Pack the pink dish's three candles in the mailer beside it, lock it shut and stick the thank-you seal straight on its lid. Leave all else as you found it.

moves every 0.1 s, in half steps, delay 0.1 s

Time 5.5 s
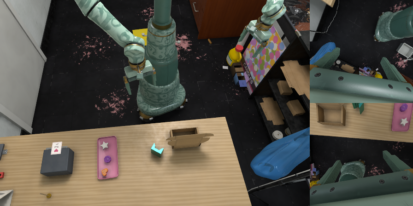C561 R482701380510597478409500460110e430600421 L614697441484599493460500592110e624599503

hold
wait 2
B502499498
B505498496
B508498494
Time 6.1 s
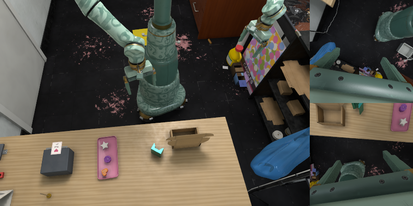C561 R482700379509597478408500460110e429600420 L614697440484598493460500592110e624599501

B511497491
B514495489
B516494487
B519494485
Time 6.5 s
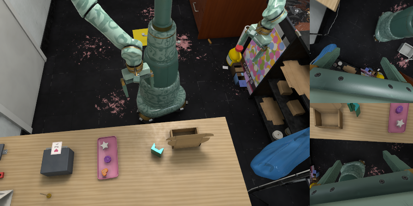C561 R479700375509597478407500463110e427600417 L612697431484598494463500593110e624599491

B521493483
B522492482
B524492481
B526492479
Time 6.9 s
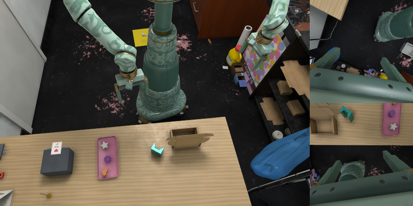C561 R472700366508597477405500468110e423600411 L608697416484599494468500595110e624599474

B526491478
B527490478
B527490479
B527491479
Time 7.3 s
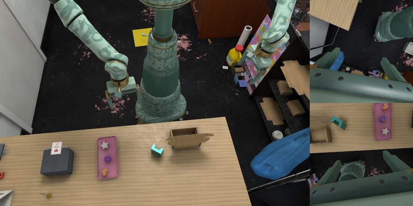C561 R463700356506597477403500474110e417600404 L603697396483599496474500597110e621599453

B526491479
B526491479
B525492480
B523492481
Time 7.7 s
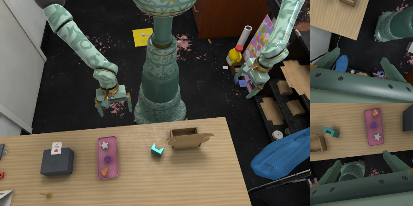C561 R454700347505597476402500481110e411600398 L596697378483599497481500598110e618599434

B521493483
B519494484
B517494486
B515495488
